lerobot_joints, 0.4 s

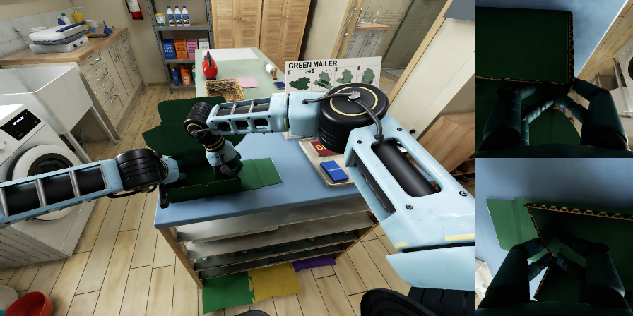R joints 103 13 -112 77 -83 92 149, 517 -104 911, 1 -33 -94, -2 94 -34, 0, tips 18 -1 128, 19 13 129, -19 7 127, -19 -7 127. L joints 89 40 -96 115 -132 72 173, 541 83 932, 64 -9 -77, 6 100 -7, 16, tips 18 19 130, 19 -14 128, -19 -8 127, -19 17 129. Torso joints 649. Base. Camera 132 -20 1354, 70 -18 -69, -25 -97 0
{"right_j1.pos": 103.1, "right_j2.pos": 12.9, "right_j3.pos": -111.8, "right_j4.pos": 77.0, "right_j5.pos": -83.4, "right_j6.pos": 91.6, "right_j7.pos": 149.1, "right_grip.pos": 0, "right_thumb_x.pos": 18.3, "right_thumb_y.pos": -1.1, "right_thumb_z.pos": 127.6, "right_index_x.pos": 18.6, "right_index_y.pos": 13.2, "right_index_z.pos": 129.1, "right_middle_x.pos": -18.6, "right_middle_y.pos": 6.5, "right_middle_z.pos": 127.0, "right_ring_x.pos": -18.6, "right_ring_y.pos": -7.4, "right_ring_z.pos": 127.1, "left_j1.pos": 89.4, "left_j2.pos": 39.6, "left_j3.pos": -96.0, "left_j4.pos": 115.5, "left_j5.pos": -132.1, "left_j6.pos": 71.7, "left_j7.pos": 172.6, "left_grip.pos": 14, "left_thumb_x.pos": 18.4, "left_thumb_y.pos": 18.7, "left_thumb_z.pos": 129.6, "left_index_x.pos": 18.6, "left_index_y.pos": -13.6, "left_index_z.pos": 128.3, "left_middle_x.pos": -18.6, "left_middle_y.pos": -7.7, "left_middle_z.pos": 126.6, "left_ring_x.pos": -18.6, "left_ring_y.pos": 17.2, "left_ring_z.pos": 129.4, "t1.pos": 649.5, "forward.pos": 0.0, "left.pos": 0.0, "turn_left.pos": 0.0}

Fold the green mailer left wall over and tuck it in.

{"right_j1.pos": 102.6, "right_j2.pos": 12.2, "right_j3.pos": -112.1, "right_j4.pos": 76.2, "right_j5.pos": -83.6, "right_j6.pos": 91.6, "right_j7.pos": 148.6, "right_grip.pos": 0, "right_thumb_x.pos": 19.0, "right_thumb_y.pos": 20.3, "right_thumb_z.pos": 112.2, "right_index_x.pos": 17.6, "right_index_y.pos": -12.9, "right_index_z.pos": 116.0, "right_middle_x.pos": -19.6, "right_middle_y.pos": -21.4, "right_middle_z.pos": 106.1, "right_ring_x.pos": -19.6, "right_ring_y.pos": 23.9, "right_ring_z.pos": 101.1, "left_j1.pos": 84.1, "left_j2.pos": 38.4, "left_j3.pos": -93.3, "left_j4.pos": 115.2, "left_j5.pos": -139.6, "left_j6.pos": 75.9, "left_j7.pos": 173.0, "left_grip.pos": 0, "left_thumb_x.pos": 18.4, "left_thumb_y.pos": 7.7, "left_thumb_z.pos": 126.0, "left_index_x.pos": 18.6, "left_index_y.pos": 5.0, "left_index_z.pos": 120.6, "left_middle_x.pos": -18.6, "left_middle_y.pos": 2.3, "left_middle_z.pos": 122.1, "left_ring_x.pos": -18.6, "left_ring_y.pos": 0.2, "left_ring_z.pos": 122.9, "t1.pos": 649.8, "forward.pos": 0.0, "left.pos": 0.0, "turn_left.pos": 0.0}
